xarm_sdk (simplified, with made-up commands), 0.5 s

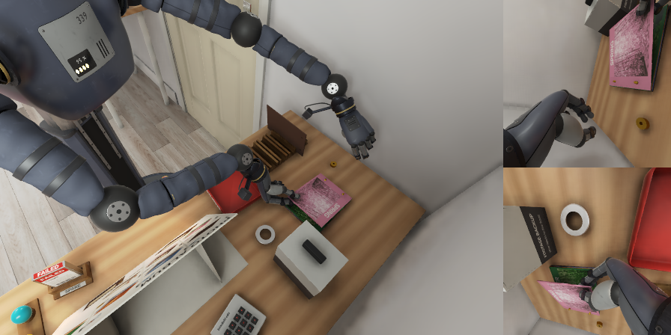R 631 61 50, 93 31 -21, -16 -17 -97, 0, tips 16 40 124, 26 51 125, 9 52 125, -9 40 59, -20 38 54. L 767 273 100, 49 18 -85, -53 84 -13, 14, tips 15 -32 124, 23 -62 125, 6 -61 125, -10 -40 66, -21 -39 59. Base. Camera 640 -339 743, -20 53 -82, 92 40 3
right.set_servo_cartesian([631.4, 61.1, 50.0, -102.0, -6.4, -70.3])
right.set_gripper_position(0)
right.move_thumb(16.1, 39.8, 123.8)
right.move_index(25.6, 50.6, 125.2)
right.move_middle(8.8, 52.0, 125.1)
right.move_ring(-9.3, 40.2, 59.0)
right.move_little(-20.4, 38.2, 54.2)
left.set_servo_cartesian([766.7, 273.1, 99.8, -171.4, 30.3, -143.4])
left.set_gripper_position(126)
left.move_thumb(14.8, -32.2, 124.3)
left.move_index(23.5, -61.6, 125.4)
left.move_middle(5.8, -61.4, 124.9)
left.move_ring(-9.7, -40.3, 65.9)
left.move_little(-21.5, -39.0, 59.2)
base.move(0.0, 0.0, 0.0)

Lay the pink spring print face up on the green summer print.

right.set_servo_cartesian([631.3, 61.1, 50.1, -102.0, -6.4, -70.3])
right.set_gripper_position(118)
right.move_thumb(15.3, 30.3, 124.3)
right.move_index(26.0, 62.1, 125.4)
right.move_middle(10.0, 63.6, 125.4)
right.move_ring(-9.3, 40.4, 60.8)
right.move_little(-20.9, 38.9, 55.2)
left.set_servo_cartesian([766.7, 273.1, 99.9, -171.4, 30.3, -143.4])
left.set_gripper_position(127)
left.move_thumb(14.8, -32.1, 124.3)
left.move_middle(5.7, -62.1, 125.0)
left.move_ring(-9.7, -40.3, 66.0)
left.move_little(-20.6, -38.9, 59.4)
